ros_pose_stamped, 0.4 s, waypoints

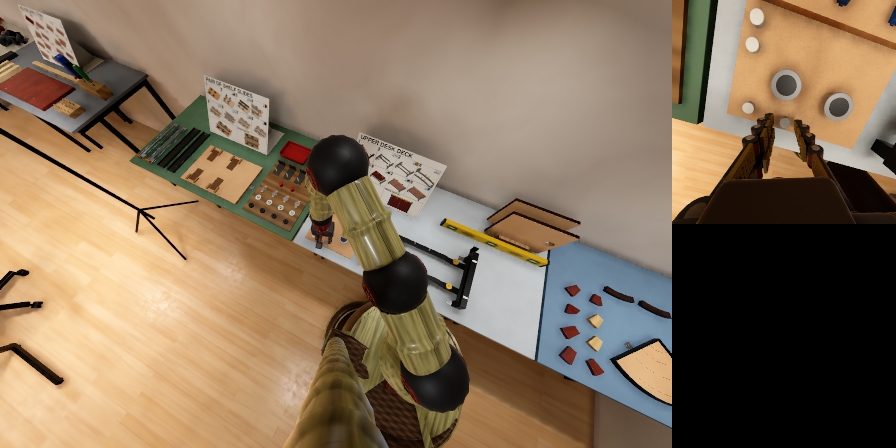R 324 429 49, 1 0 -100, 33 -94 0, 32. Base. Camera 30 226 1052, 36 18 -92, 44 -90 0
pose: {position: {x: 0.3243, y: 0.4291, z: 0.0486}, orientation: {x: -0.985, y: -0.170, z: -0.003, w: 0.001}}
gripper: {position: 0.0320}
base: {forward: 0.0000, left: 0.0000, turn_left: 0.000}

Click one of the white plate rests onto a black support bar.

pose: {position: {x: 0.3248, y: 0.4287, z: 0.0306}, orientation: {x: -0.985, y: -0.170, z: -0.003, w: 0.001}}
base: {forward: 0.0000, left: 0.0001, turn_left: 0.000}
